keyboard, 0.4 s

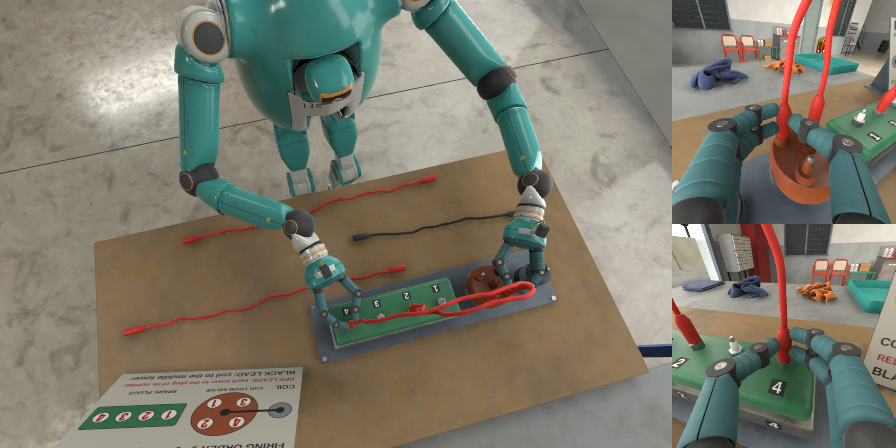R 34 832 81, 48 21 -86, -87 -3 -49, 8, tips 0 -13 144, 12 14 146, -12 12 146. L 400 816 155, -26 20 -95, -97 0 26, 8, tips 0 13 144, 12 -13 147, -12 -12 146. Base. Camera 951, 1 94 34, 100 -1 0

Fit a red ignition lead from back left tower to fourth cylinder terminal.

R> r1 z7 thumb 0 -22 11 index 0 21 8 middle 0 18 7 L> z8 thumb 0 24 11 index 0 -21 8 middle 0 -19 8
